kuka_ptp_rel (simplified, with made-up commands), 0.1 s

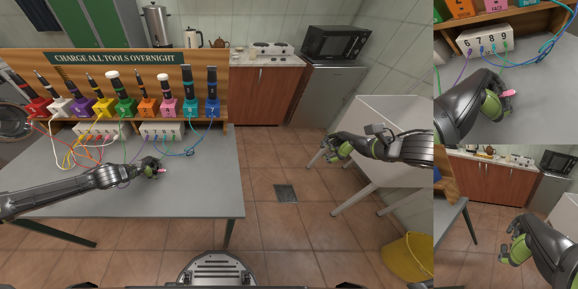R joints -9 127 -23 119 50 0 103, 439 -373 167, 16 43 -89, 96 -26 4, 16, tips 17 25 107, 17 69 108, 7 43 74, -10 40 66, -21 39 59. L joints 60 72 -91 111 31 -25 91, 471 255 -3, 10 -47 -88, -99 -14 -4, 4, tips 18 -32 106, 18 -58 108, 6 -43 74, -10 -40 66, -21 -39 59. Torso joints 387. Base. Head 0 46. Camera 101 0 557, 70 0 -72, 0 -100 0

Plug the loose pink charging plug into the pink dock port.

L: PTP_REL {A1 0.22, A2 0.05, A3 -0.04, A4 0.10, A5 0.31, A6 -0.11, A7 -0.21}
L: GRIP(0.0)
L: SET_thumb({thumb_x 2.0, thumb_y -8.6, thumb_z -9.1})
L: SET_index({index_x 1.9, index_y 6.3, index_z -9.3})
